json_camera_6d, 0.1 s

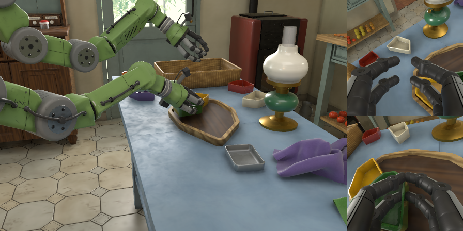R 75 -39 1088, 67 28 69, 47 56 -68, 0, tips 18 -4 145, 18 5 145, -18 5 145, -18 -8 146. L 103 -229 1201, 78 60 15, -30 58 -76, 17, tips 18 16 147, 18 -17 147, -18 -17 147, -18 16 147. Base. Camera 444, -1 -93 -38
{"right": {"position": [0.075, -0.039, 1.088], "rotation": [0.574, -0.780, -0.247, 0.468, 0.561, -0.683], "gripper": 0.000, "thumb": [0.018, -0.004, 0.145], "index": [0.018, 0.005, 0.145], "middle": [-0.018, 0.005, 0.145], "ring": [-0.018, -0.008, 0.146]}, "left": {"position": [0.103, -0.229, 1.201], "rotation": [0.545, -0.549, -0.634, -0.296, 0.581, -0.758], "gripper": 0.017, "thumb": [0.018, 0.016, 0.147], "index": [0.018, -0.017, 0.147], "middle": [-0.018, -0.017, 0.147], "ring": [-0.018, 0.016, 0.147]}, "base": [0.000, 0.000, 0.000]}

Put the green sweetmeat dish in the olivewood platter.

{"right": {"position": [0.072, -0.030, 1.095], "rotation": [0.575, -0.779, -0.249, 0.468, 0.563, -0.681], "gripper": 0.000, "thumb": [0.018, 0.022, 0.128], "index": [0.018, -0.031, 0.118], "middle": [-0.018, -0.030, 0.118], "ring": [-0.018, 0.031, 0.118]}, "left": {"position": [0.103, -0.230, 1.201], "rotation": [0.545, -0.548, -0.634, -0.296, 0.582, -0.758], "gripper": 0.017, "thumb": [0.018, 0.017, 0.147], "index": [0.018, -0.016, 0.147], "middle": [-0.018, -0.017, 0.147], "ring": [-0.018, 0.016, 0.147]}, "base": [0.000, 0.000, 0.000]}
